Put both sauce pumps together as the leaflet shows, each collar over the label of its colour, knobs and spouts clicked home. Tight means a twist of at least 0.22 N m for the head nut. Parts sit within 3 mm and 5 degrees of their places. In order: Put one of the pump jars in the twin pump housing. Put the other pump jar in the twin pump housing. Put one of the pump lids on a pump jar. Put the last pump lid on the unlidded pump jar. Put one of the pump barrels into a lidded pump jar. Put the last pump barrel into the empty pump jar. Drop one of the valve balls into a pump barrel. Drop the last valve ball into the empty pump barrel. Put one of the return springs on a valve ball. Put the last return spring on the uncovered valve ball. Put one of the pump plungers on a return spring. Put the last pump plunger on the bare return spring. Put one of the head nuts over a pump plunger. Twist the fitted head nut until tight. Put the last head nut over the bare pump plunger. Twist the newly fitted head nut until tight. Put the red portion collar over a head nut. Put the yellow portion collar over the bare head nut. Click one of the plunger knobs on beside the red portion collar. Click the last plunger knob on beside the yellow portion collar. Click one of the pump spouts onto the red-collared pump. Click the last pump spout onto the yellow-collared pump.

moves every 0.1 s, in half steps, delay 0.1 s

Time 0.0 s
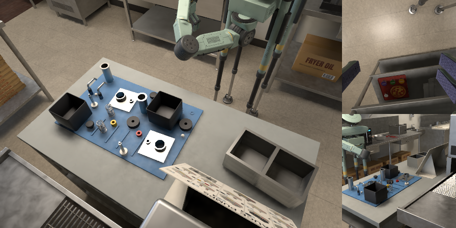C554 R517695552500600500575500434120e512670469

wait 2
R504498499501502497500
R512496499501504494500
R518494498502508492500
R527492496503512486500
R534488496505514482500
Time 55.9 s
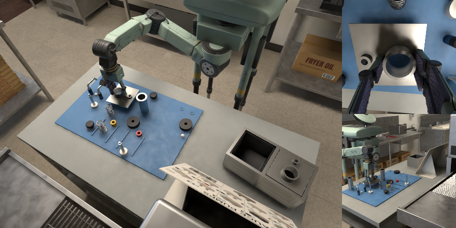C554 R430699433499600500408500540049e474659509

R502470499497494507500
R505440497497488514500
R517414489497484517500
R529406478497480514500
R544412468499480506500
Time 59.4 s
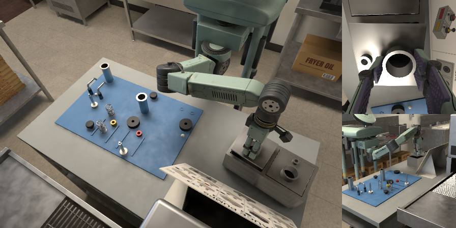C554 R565677341501600496435497424050e494644396

R515512487506494501500
R504506495503498501500
R500500500
hold
hold
R488500511
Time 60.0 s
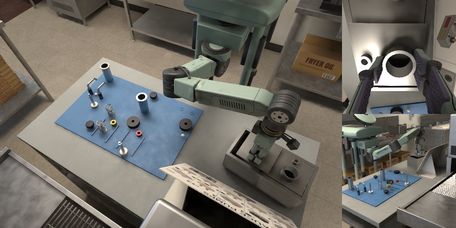C554 R568679339500600500437500422050e499645391

R478504517501500497500
R478508517
R488510511
R498512504
R500514500501500502519
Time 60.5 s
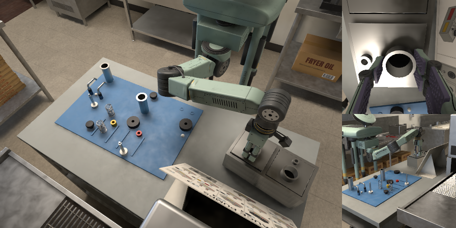C554 R564681342501600500437501422050e494647394

hold
hold
R500500500
hold
hold
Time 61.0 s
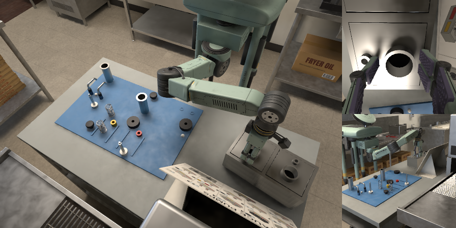C554 R564683342501600500437501422069e494647393

hold
hold
R500480500
R497460502
R488460511494500499500
R475472520490500500500
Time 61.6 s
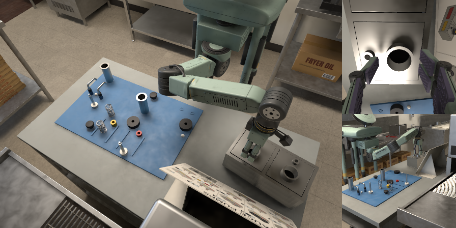C554 R564678342501600500437500422069e495645394

R451482538486500500500
R430486554484500501497
R417490566491502504500
R415494567499502506500
R412498569503500505500
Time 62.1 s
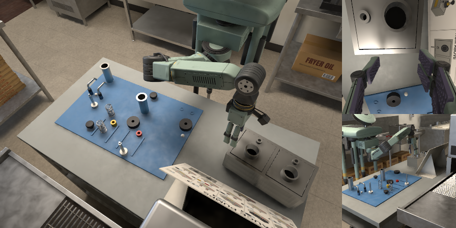C554 R547674355499599488437491423066e481644409

R414498570506500506500
R413498571504502507500e455508586
R413498571504502507500e461498599
R413498568506500508500e470488609
R415500567507500507500e477490609
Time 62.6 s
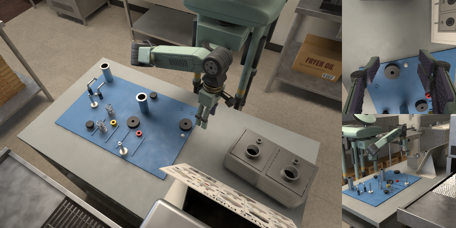C554 R524673374494599490437489423066e467647432

R413500571507502507500e485492617
R414500570506502506500e491498612
R412500569506500508500e500498614
R413502571506500508500e510496614
R413500571507502507500e521490616
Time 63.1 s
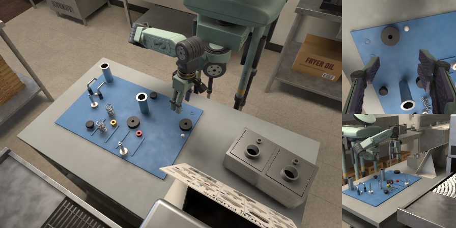C554 R501673392488599495437488423066e463646463

R414500570507502507500e527492607
R413502568507502507500e530498598
R415502567506502506500e532502590
R416502569506502506500e536502582
R414502570507500507500e540500577
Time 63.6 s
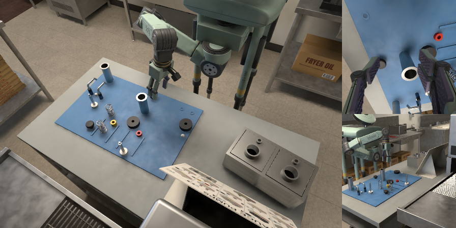C554 R479674411483599500436489424066e470646491

R414504570507500507500e536504567
R413502568506502506500e532508558
R413504568506502506500e535504551
R415504567506502506500e533502545
R413504568506502506500e531502539
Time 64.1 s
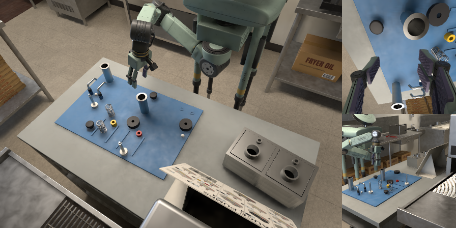C554 R456675430479598506436491424066e479647508

R413504568506500506500e527504533
R412504569506500506500e526500528
R413504568e517506522
R413506568503502505500e511508517
R413510568505502504500e511502512
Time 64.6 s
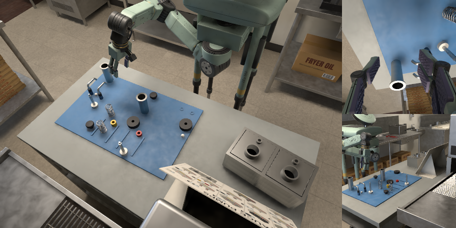C554 R433676448476597510436492424066e486648517

R416510564506502501500
R422510560503502498500
R437512550503500493500
R451512538502500489500
R465512524502502492500
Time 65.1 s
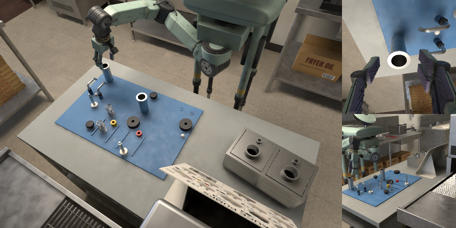C554 R414679465480597513435497424066e486650518

R479512512501502494500
R491508504501500497500
hold
hold
hold
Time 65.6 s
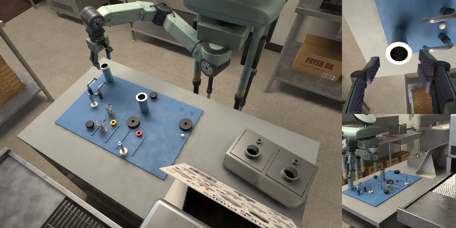C554 R410681467485598514434500424066e483651515

R502512499
R502526499
R502532499
R502526499
R500516500
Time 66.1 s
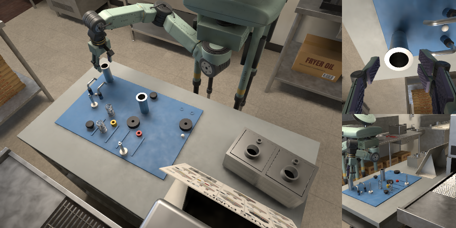C554 R410686467484598514434500424066e483654517

hold
hold
R502498499500500500473
hold
R500500500
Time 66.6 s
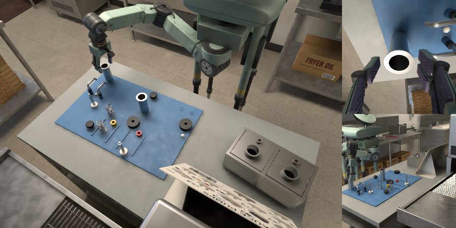C554 R410687467484598514434500424062e483654517

hold
hold
hold
hold
hold
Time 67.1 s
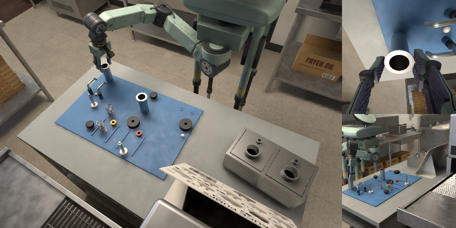C554 R410687467484598514434500425048e483654517

hold
hold
R500484500
R500468500
R500458500
R500462500
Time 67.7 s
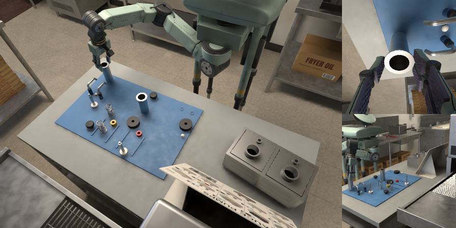C554 R410684467485598514434500425048e483653516

R499476498
R500492500
hold
hold
R519490482496510501500
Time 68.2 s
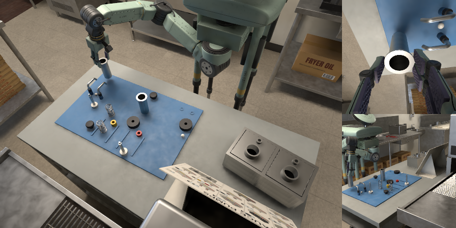C554 R410679467484598514434500424048e483650515

R539480461489518502500
R554472444485526503500
R558470436482530502500
R562470431479534502500e499498498
R562468431479534502500
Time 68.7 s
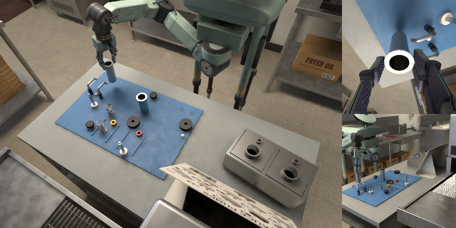C554 R422674455484599505420490440048e485648515

R562468434480532499500e494502494
R563468433480532499500e492496488
R562470431479534497500e489500488
R562468431481534496500e489494483
R563468433481532496500e488494482
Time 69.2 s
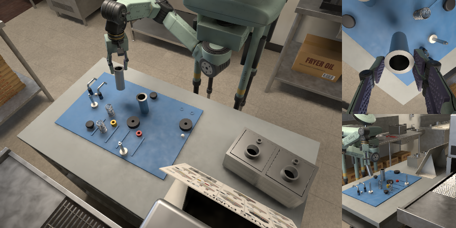C554 R438666437484598492406482470048e483648514

R563470433481532496500e485494478
R563472433481532493500e478498471
R561478437486528493500e479494469
R567484435489526491500e477492462
R570488436492526491500e470496452
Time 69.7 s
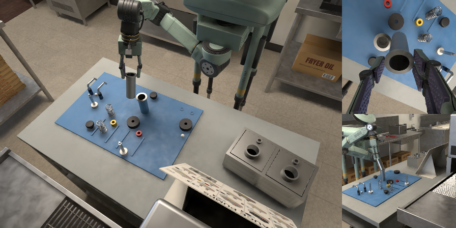C554 R455659419484597483401484500048e479646507

R577488431492528488500e463500438
R579488427492528488500e461500428
R583490427494528487500e462498419
R584492428497528488500e470490416
R584492428497528488500e483478422
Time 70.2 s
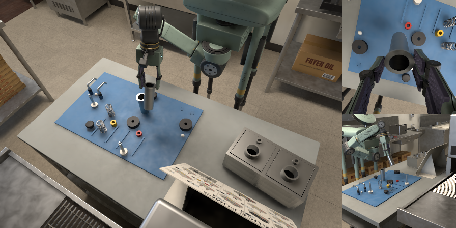C554 R476656400489597480404495526048e470645490

R584492428497528488500e493470422
R586492427495528486500e503464426
R584492428498528487500e503470423
R584492428498528487500e507474413
R586494427498528487500e508480408
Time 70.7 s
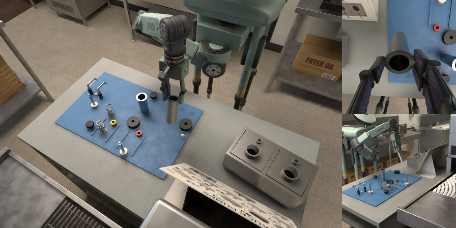C554 R499654381496598481414506550048e469637468

R584494428497528488500e511486406
R586492427497528488500e510498394
R586494430499528488500e514508385
R588494431501528487500e522508386
R588494433503530486500e534500400
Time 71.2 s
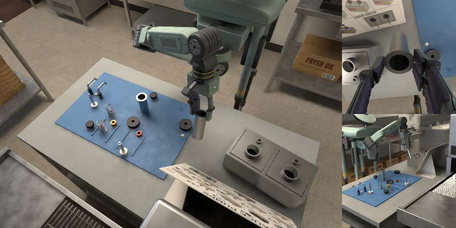C554 R522653362502598482431514571048e472634440

R590494437503530486500e543500406
R590494437503530486500e548500410
R592494436504530488500e555504407
R593494437505530487500e562506412
R592496440505530487500e565502425
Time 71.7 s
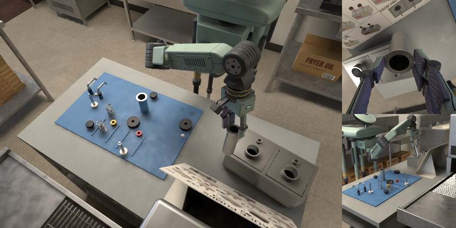C554 R546652345509598485455517588048e484634414

R584496443505528487500e564510427
R580494446505526489500e566510434
R583496441507528488500
R589496439507530488500
R589496442508528490500
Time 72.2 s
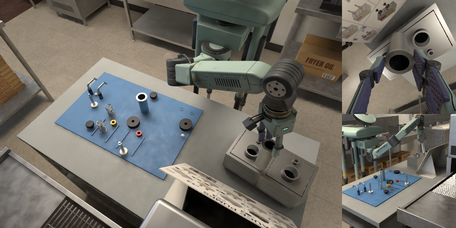C554 R572651327517598490484513598048e508635392

R583496448509526489500
R569498466512522492500
R555502485514516495500
R535502498512508499500
R517502503507504500500
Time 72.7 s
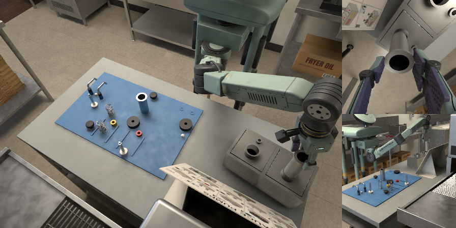C554 R589651320521598497501503600048e526635385

R505500504
R501500502502500499500
hold
hold
R499502498
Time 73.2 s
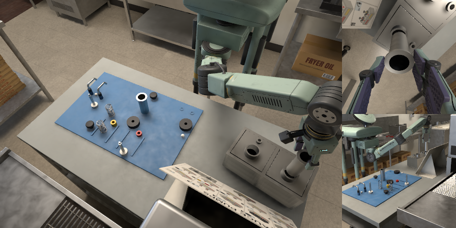C554 R590652320521598500502500600048e529636383

R499508498499500503500
R499510498
R500508500
R498510501
R498512501
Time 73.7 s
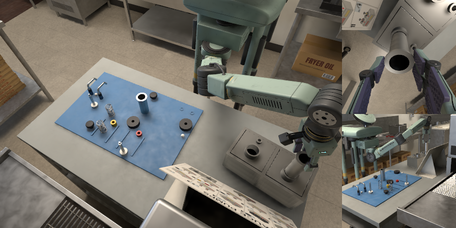C554 R590654320519598499502500600048e529636383

R500508500
hold
hold
hold
R498524501
R500552500
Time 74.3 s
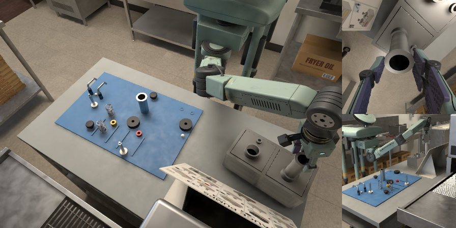C554 R590656320520598500502500600048e527637383

R499574498
R500580500
R498572501
R498556501500500500518e477532491
R500528500e489520495
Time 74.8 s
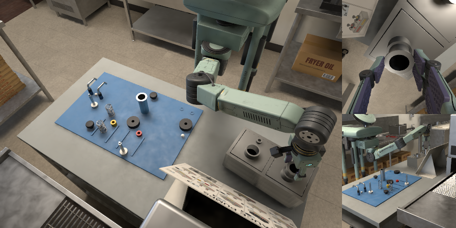C554 R590674320519598499502500600048e518644381

R501508502
hold
hold
hold
hold
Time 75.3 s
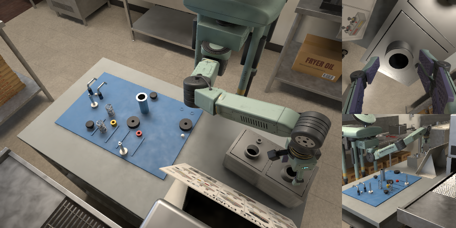C554 R590678320519598499502500600066e517647381

hold
R497488502
R488476508
R465474524
R441480542
R422488555
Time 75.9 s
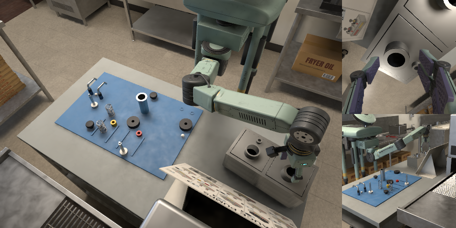C554 R587674323519598499502500600066e514645383

R412492562
R408496564
R406498568e412514559
R408500567
R407500566
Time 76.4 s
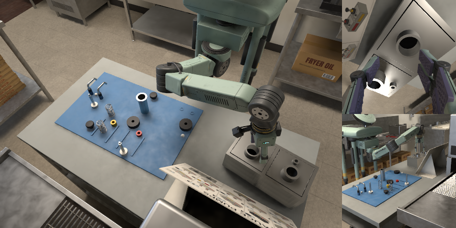C554 R564672339520598498502501600066e491645397

R407500566
R409502566
R408504567e438528576
R409502566503498498500e446532573
R407502566e451516591
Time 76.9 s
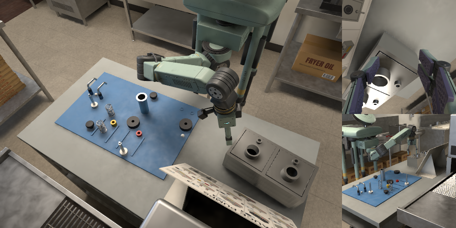C554 R540672356520598498502501600066e472650417

R408504564e460500602
R409504566e466506600
R409504566e475500606
R410504563e483500603
R408506564e494492608
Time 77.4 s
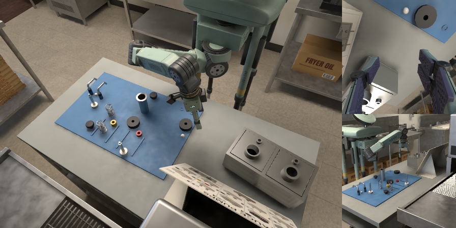C554 R516673374521598499502501600066e461653444

R408506564e502488610
R411506565e508492601
R411506565e512496596
R410508563e516500588
R407508566e523494584
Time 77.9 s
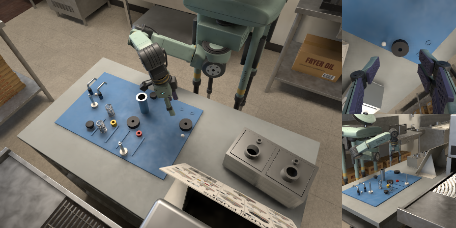C554 R492675391521598499501500600066e462652472

R411510565e523496574
R413510561e525492565
R420514557e524490554
R432514549e516502542
R448514538e515498529
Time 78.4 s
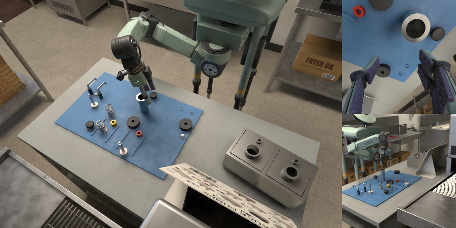C554 R468678408521598499501500600066e468651491

R464514525e515490522
R480512513e512488514
R492508506e507492507
hold
hold
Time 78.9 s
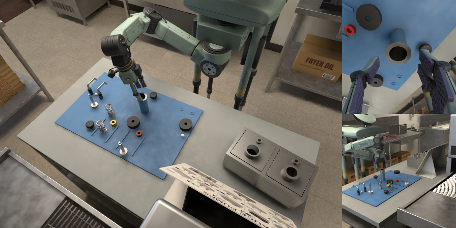C554 R459681414521598500501500600066e471650497

hold
R501514497
R499526496
R499530498
R500526500
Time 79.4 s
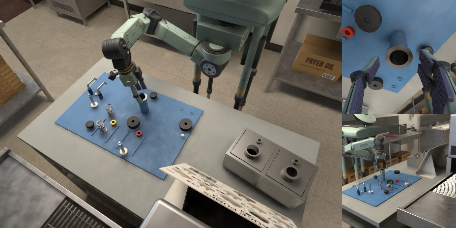C554 R459684414521598500501500600066e470651497

R500514500
hold
hold
R500500500500500500472
hold
hold
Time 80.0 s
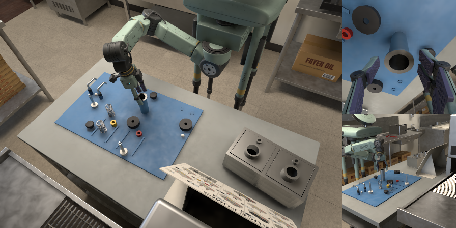C554 R459687414521598500501500600064e470652497

hold
hold
hold
hold
hold
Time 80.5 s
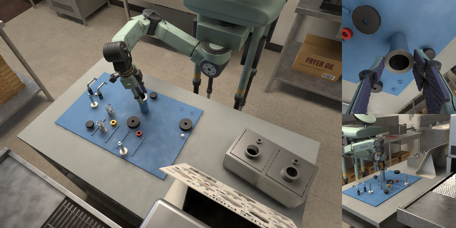C554 R459687414521598500501500600049e470652497

hold
hold
R500484500
R500468500
R500460500
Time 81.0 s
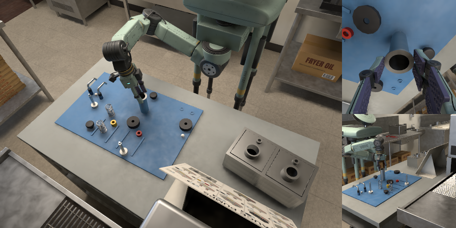C554 R459685414521598500501500600048e470652497

R502464499
R500478500
R500490500
hold
hold
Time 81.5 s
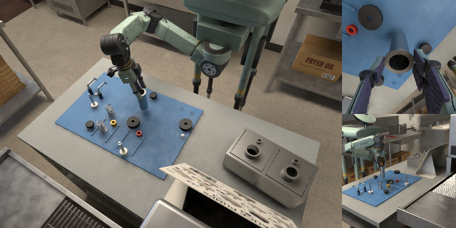C554 R459679414521598500501500600048e471648496

R518484488
R540470473e494490477
R565462456e484496462
R578464447e483492454
R583466441e487482446
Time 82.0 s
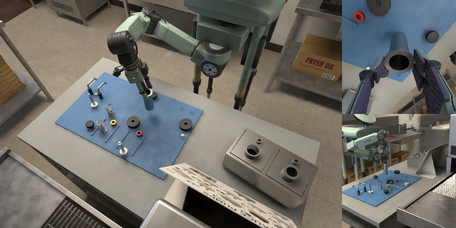C554 R469673407520598500501500600048e470647491

R587468439e487484439
R588470441e492480438
R588472441e492484431
R585474440e492488424
R587474439e502476424
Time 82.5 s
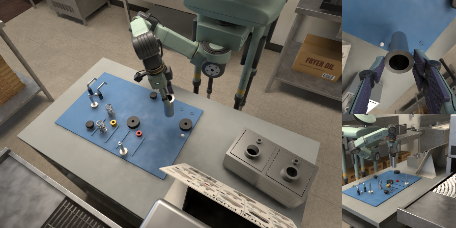C554 R492665391520598500501500600048e467642475

R588474438e504478417
R589474439e506486412
R588476441e507494406
R587476439e514492403
R587476439e520494402
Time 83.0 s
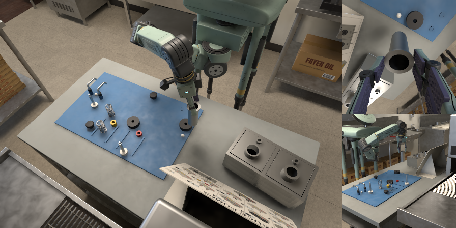C554 R516659375520598500501499600048e468637451

R589478439e528494402
R588480441e534498400
R589480439e542498402
R587480439e552492412
R588482438e557500409
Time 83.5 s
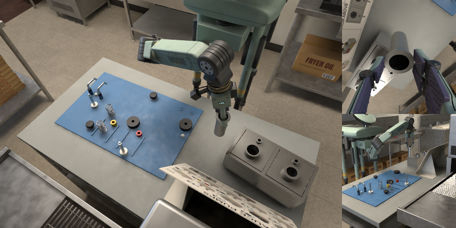C554 R539653358521598501501499600048e477636424

R583484441e560500418
R578488445e562492434
R566492455
R553498464
R534504475
